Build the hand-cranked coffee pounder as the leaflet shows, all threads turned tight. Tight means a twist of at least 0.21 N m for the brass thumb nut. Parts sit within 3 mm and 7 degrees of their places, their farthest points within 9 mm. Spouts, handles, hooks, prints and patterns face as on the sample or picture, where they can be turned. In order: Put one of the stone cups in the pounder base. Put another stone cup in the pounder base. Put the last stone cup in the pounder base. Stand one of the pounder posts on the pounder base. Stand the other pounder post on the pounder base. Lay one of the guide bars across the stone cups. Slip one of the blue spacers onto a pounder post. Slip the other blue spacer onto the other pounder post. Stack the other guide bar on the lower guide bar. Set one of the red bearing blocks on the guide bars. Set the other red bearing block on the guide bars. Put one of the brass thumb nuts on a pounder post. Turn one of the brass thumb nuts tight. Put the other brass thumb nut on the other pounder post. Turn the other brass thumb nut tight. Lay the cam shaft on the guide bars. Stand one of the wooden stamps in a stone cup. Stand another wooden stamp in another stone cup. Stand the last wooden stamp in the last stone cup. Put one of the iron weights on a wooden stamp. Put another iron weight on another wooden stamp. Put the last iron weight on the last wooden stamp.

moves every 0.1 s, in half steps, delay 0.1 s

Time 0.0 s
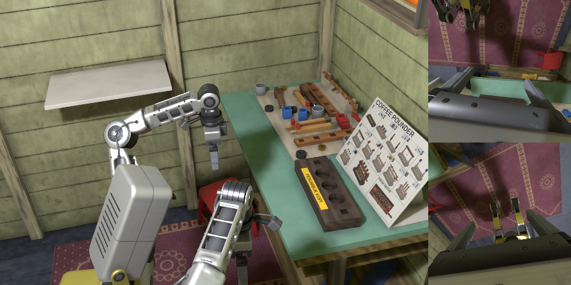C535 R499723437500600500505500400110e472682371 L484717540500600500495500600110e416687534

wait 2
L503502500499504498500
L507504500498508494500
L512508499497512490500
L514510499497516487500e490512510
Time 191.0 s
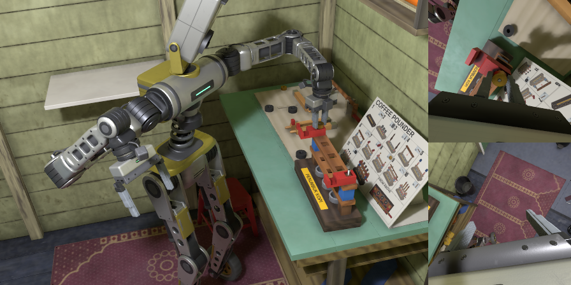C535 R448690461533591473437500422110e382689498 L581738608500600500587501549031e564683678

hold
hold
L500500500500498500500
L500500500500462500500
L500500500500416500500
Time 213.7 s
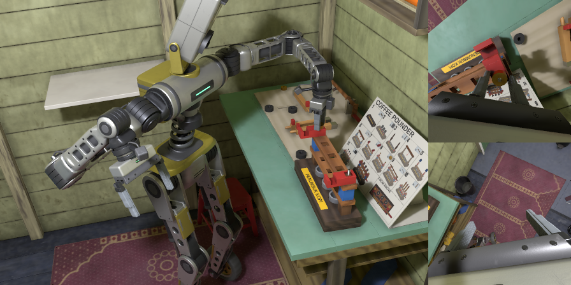C535 R448690461533591473437500422110e382690498 L581739608500600500552500585041e564683678

L501480502
L505468506499494498500
L511462514499488498509
L520462530499478496500
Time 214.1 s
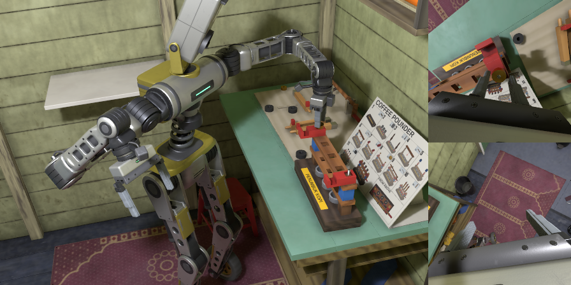C535 R448690461533591473437500422110e382690498 L581735608500600499550500586041e564683679

L528470546498468491500
L533478563497460490500
L536484573499456488500
L535486584499454488500
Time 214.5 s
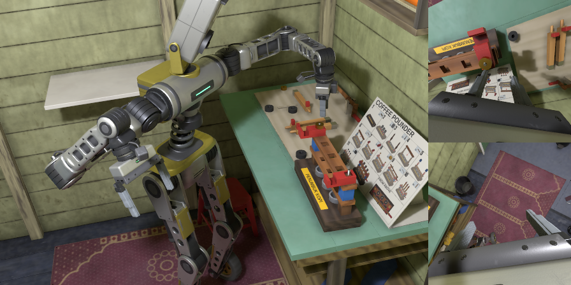C535 R448690461533591473437500422110e382690498 L587728618506600498529500596050e559682686

L531486592499454486500
L527488600499456486500
L527490608502456486500
L531492612503458488500
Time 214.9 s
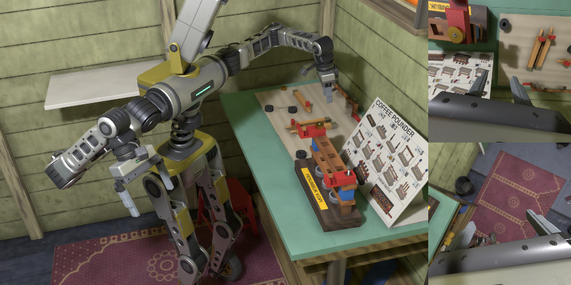C535 R448690461533591473437500422110e382690498 L594725638516599501495500600050e548682698

L531496615503460488500e447506539
L528498618505462486500e446508534
L523498621505464486500e448506530
Re498500501 L514498623506464488500e447506526
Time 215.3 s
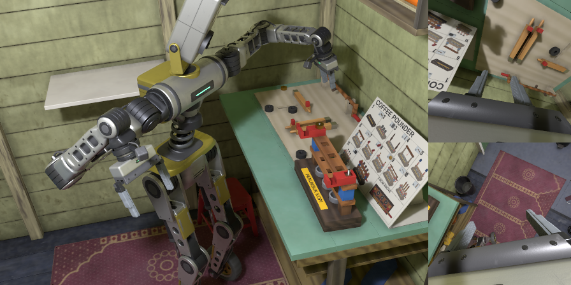C535 R448690461533591473437500422110e382690498 L600724661523597508468500595050e535683707

L506500622506466488500e446506522
L498500622507468490500e449502519
L491500623507468490500e449500516
L483498622507470490500e450502513
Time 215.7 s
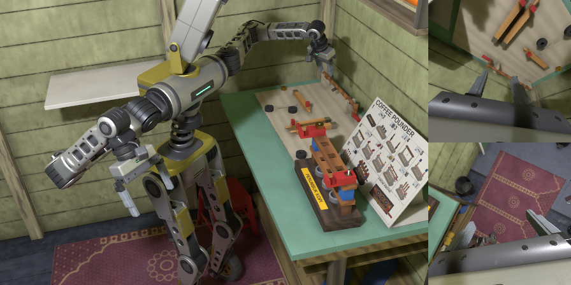C535 R448690461533591473437500422110e382690498 L603724691529594521441500581050e523684712

L476498620508470491500e449506512
L472506618508472491500e452502509
L470516614510472493500e455502507
L469532610510474493500e458508505
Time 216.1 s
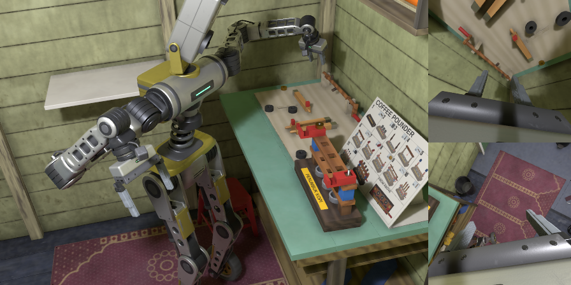C535 R448690461533591473437500422110e382690498 L598724718529590532424501565050e512685715

L472546605510476493500e467508503
L471558600511478494500e476512501
L469564597509478495500e483514501
L466566594509478495500e487514500
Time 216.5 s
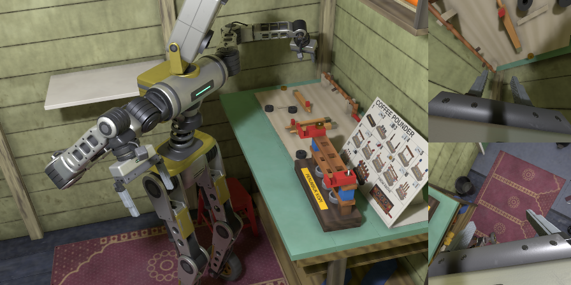C535 R448690461533591473437500422110e382690498 L591734742527586544413501550050e505687716

L461566593510478497500e492518499
L457568589510480497500e496524498
L453568587510480497500e498526497
L450566582510482497500e500524497
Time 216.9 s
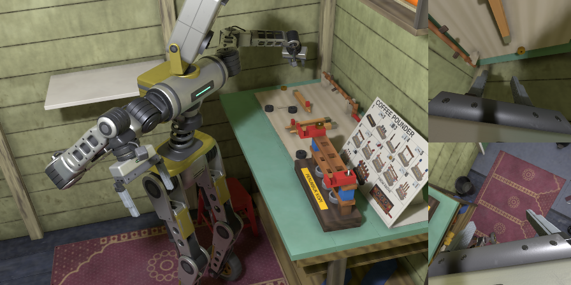C535 R448690461533591473437500422110e382690498 L584747760521582553407501537050e503691715

L449566575509484498500e501532494
L457562559507486500500
L468556540504490499500
L483546521504494499500
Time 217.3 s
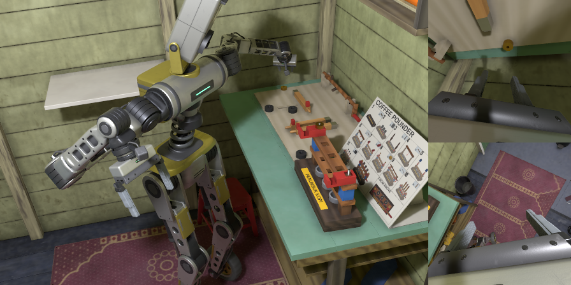C535 R448690461533591473437500422110e382690498 L572763779514578561403500523050e504697714

L493538508
L500528500
L500520500
L500510500
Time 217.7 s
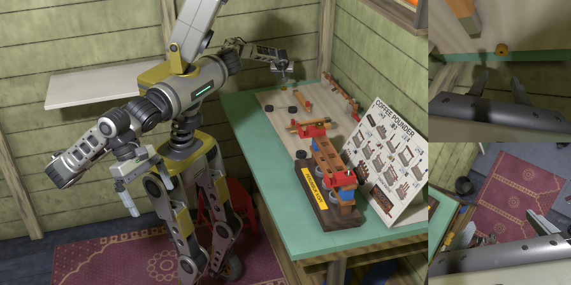C535 R448690461533591473437500422110e382690498 L570772782513576563402500520050e506701713

hold
hold
L502502499
L504506499497500500500
L507516500
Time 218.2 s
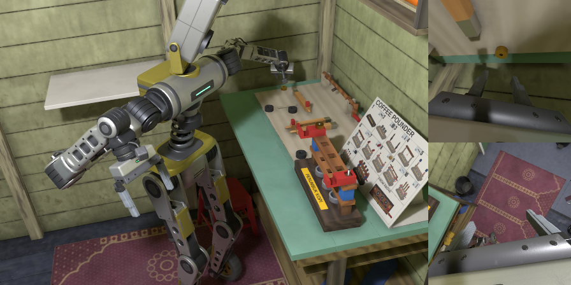C535 R448690461533591473437500422110e382690498 L570773782513576563402500520050e507702713

L506526501
L504536499e514528489
L502544499
L500546500
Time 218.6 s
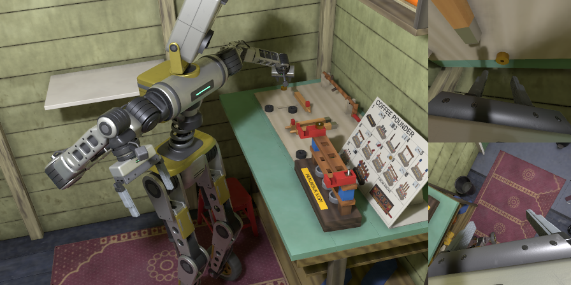C535 R448690461533591473437500422110e382690498 L571779782513577562402500520050e510706711

L501538502
L500526500
L499514498e501518492
hold
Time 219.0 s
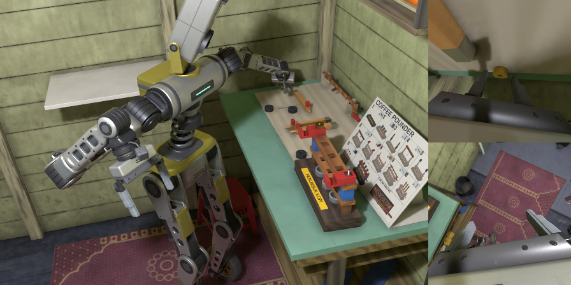C535 R448690461533591473437500422110e382690498 L571788782513577562402500520050e514711709

hold
L500500500
L500500500500500500460
L500500500500500500460
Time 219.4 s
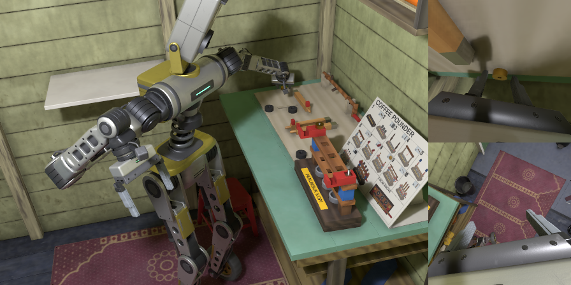C535 R448690461533591473437500422110e382690498 L571788782513577562402500520050e514712708

L500500500500500500460
L500500500500500500490
L500500500500500500490
L500500500500500500490
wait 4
L502490499
L502478493
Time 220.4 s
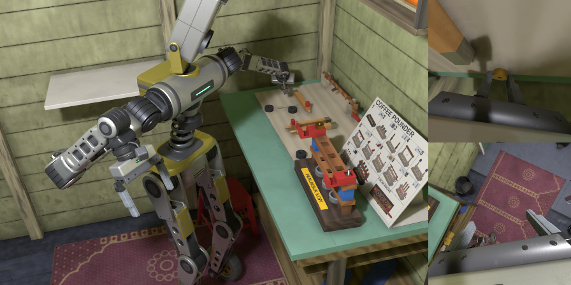C535 R448690461533591473437500422110e382690498 L571788782513577562402500520031e514712708

L507466477500502500500
L514458456500504500500
L522458430500506500500e463474514
L529464410500508500500e466482508
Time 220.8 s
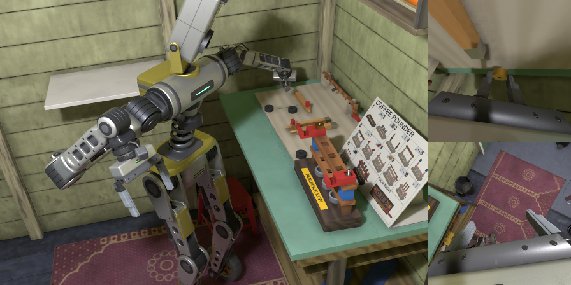C535 R448690461533591473437500422110e382690498 L573780775514577562403500522031e508707711

L535468398500510500500e479486506
L537472391500510500500
L537476388500510500500e513470507
L538482385500510500500e526476505
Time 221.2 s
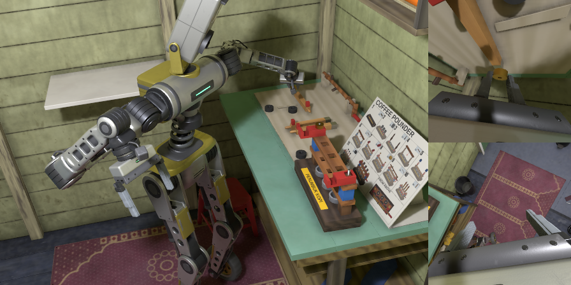C535 R448690461533591473437500422110e382690498 L581773752519577561404500529031e504704713

L538490385500510500500e536484500
L539494387500510500500e560464499
L539498387500512500500e582444495
L538502385498512501500e596440484
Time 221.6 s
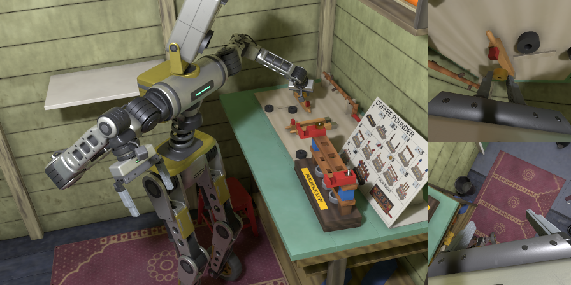C535 R448690461533591473437500422110e382690498 L589771726524576560407500537031e512697713

L536502386498510501500e602446472
L538502385500510500500e603458461
L538506385500510500500e597478453
L538510385498510501500
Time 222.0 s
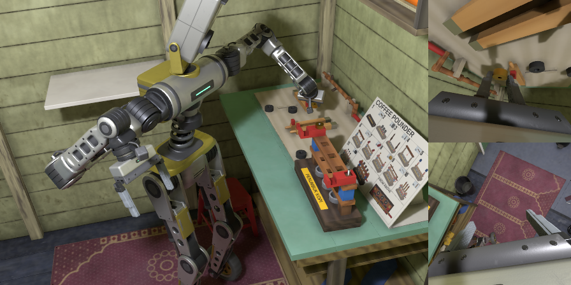C535 R448690461533591473437500422110e382690498 L597771701529577557411500545031e535685707

L536512386498510501500
L536512389500510500500
L534516393500510500500
L533518402500510500500
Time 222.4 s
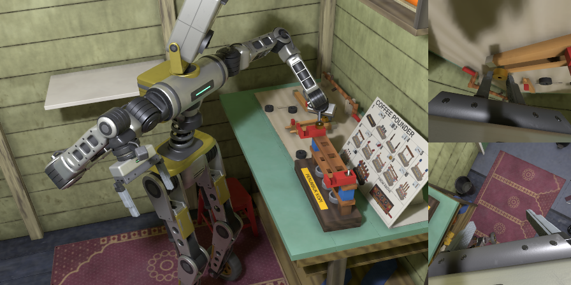C535 R448690461533591473437500422110e382690498 L605774676533577555414500551031e553686694

L525524425500508500500
L517530449
L508532474499502498500
L503530490
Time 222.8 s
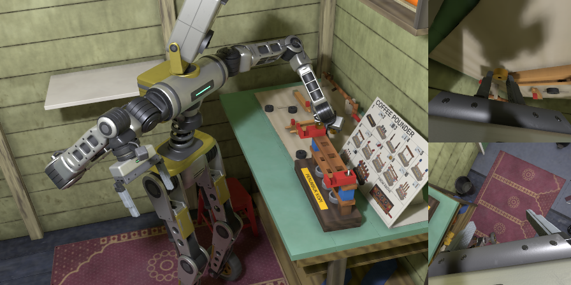C535 R448690461533591473437500422110e382690498 L609779662535577554416500555031e563690680

L500524500
L500516500
hold
hold
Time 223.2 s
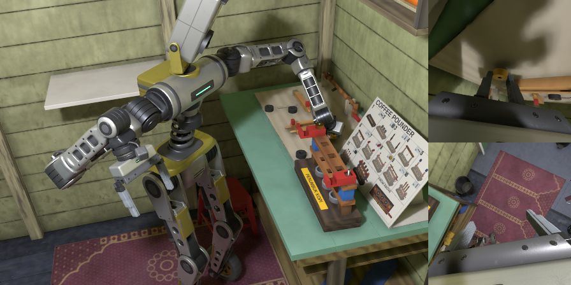C535 R448690461533591473437500422110e382690498 L610785660536577553417500555031e565692676

hold
L501502502
L501506502
L500512503501502502500
L500514503
L500510500
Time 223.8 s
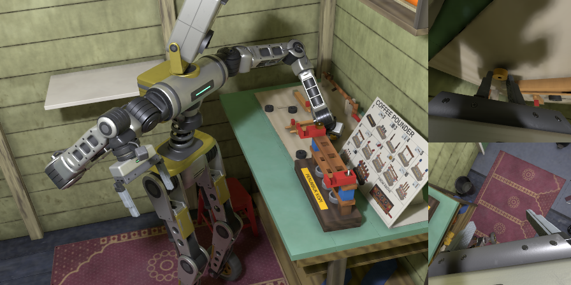C535 R448690461533591473437500422110e382690498 L610786661536577553417500555031e565693676

L500506497
L500504500
hold
hold
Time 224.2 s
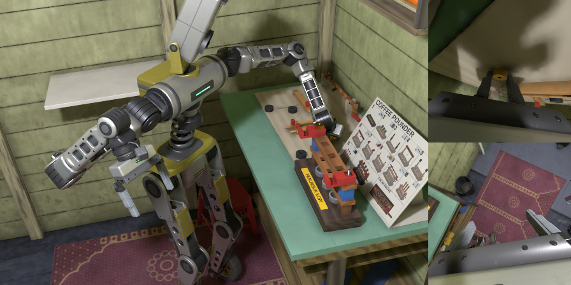C535 R448690461533591473437500422110e382690498 L610788661536577553417500556031e565694675

L500502500500498500510
hold
hold
hold
L500494500
